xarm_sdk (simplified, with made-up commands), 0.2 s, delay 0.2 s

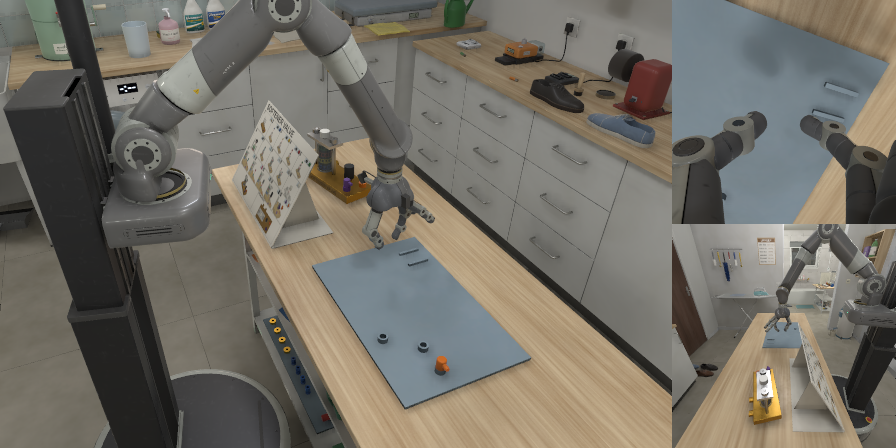R 589 41 116, 4 2 -100, 87 49 4, 34, tips 0 -30 176, 30 122 159, 0 27 178, -30 124 157. Base. Camera 268 -1061 936, 14 81 -57, 99 -17 0
arm.set_servo_cartesian([589.1, 41.1, 115.6, 177.5, -0.2, 119.5])
arm.set_gripper_position(191)
arm.move_thumb(0.0, -30.3, 175.7)
arm.move_index(30.3, 122.2, 159.3)
arm.move_middle(0.0, 27.3, 178.0)
arm.move_ring(-30.3, 124.3, 157.2)
base.move(0.0, 0.0, 0.0)

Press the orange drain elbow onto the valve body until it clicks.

arm.set_servo_cartesian([598.7, -78.5, 111.6, 177.6, 0.2, 122.9])
arm.set_gripper_position(194)
arm.move_thumb(0.0, -31.0, 175.6)
arm.move_index(30.3, 125.5, 156.0)
arm.move_middle(0.0, 27.5, 178.0)
arm.move_ring(-30.3, 123.6, 157.9)
